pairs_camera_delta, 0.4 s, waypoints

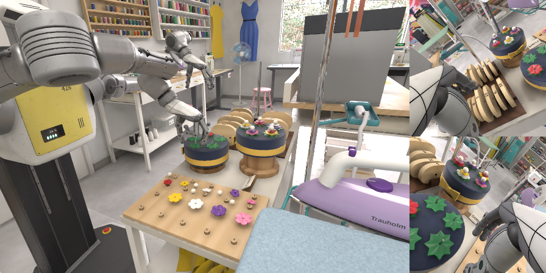R -42 11 761, 6 92 39, 97 5 -25, 49, tips 13 18 134, 26 83 135, 7 83 135, -11 43 71. L -31 -238 1049, 5 92 38, -93 -10 36, 104, tips 9 10 133, 25 -112 135, 6 -113 135, -11 -113 131. Base. Camera 452, -5 -92 -38

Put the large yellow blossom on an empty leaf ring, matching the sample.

R: position x=-41 y=+85 z=-89 rotation rx=-0.2 ry=+3.2 rz=+1.8 thumb thumb_x=+0 thumb_y=+0 thumb_z=+0 index index_x=+0 index_y=+0 index_z=+0 ring ring_x=+0 ring_y=+0 ring_z=+0 | L: position x=+0 y=+0 z=+0 rotation rx=+0.1 ry=+0.0 rz=-0.1 | base forward=+0 left=+0 turn_left=+0.0
